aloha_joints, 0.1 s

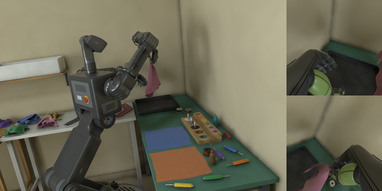R joints 133 7 -109 76 -83 76 -97, 548 25 388, 6 12 -99, 97 -25 3, 0, tips 16 47 123, 22 54 127, 3 45 125, -13 47 122, -28 49 109. L joints 86 58 -89 92 -82 36 -136, 586 194 188, 0 -67 -74, -100 -1 1, 50, tips 15 -14 124, 21 -79 125, 4 -80 125, -13 -80 121, -28 -82 110. Torso joints 349. Base. Camera -694 -1220 663, 64 71 -29, 71 -69 -12
[1.506, 1.016, -1.548, 1.606, -1.437, 0.621, -2.369, 0.52, 0.015, -0.014, 0.124, 0.021, -0.079, 0.125, 0.004, -0.080, 0.125, -0.013, -0.080, 0.121, -0.028, -0.082, 0.110, 2.319, 0.126, -1.896, 1.320, -1.449, 1.324, -1.694, 0.00, 0.016, 0.047, 0.123, 0.022, 0.054, 0.127, 0.003, 0.045, 0.125, -0.013, 0.047, 0.122, -0.028, 0.049, 0.109, 0.349, 0.000, 0.000, 0.000]

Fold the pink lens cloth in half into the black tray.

[1.506, 1.015, -1.547, 1.606, -1.438, 0.621, -2.369, 0.52, 0.015, -0.014, 0.124, 0.021, -0.080, 0.125, 0.004, -0.080, 0.125, -0.013, -0.080, 0.121, -0.028, -0.081, 0.109, 2.319, 0.126, -1.896, 1.319, -1.449, 1.325, -1.696, 0.01, 0.021, 0.082, 0.100, 0.018, 0.026, 0.113, 0.006, 0.035, 0.119, -0.012, 0.048, 0.122, -0.028, 0.049, 0.109, 0.349, 0.000, 0.000, 0.000]
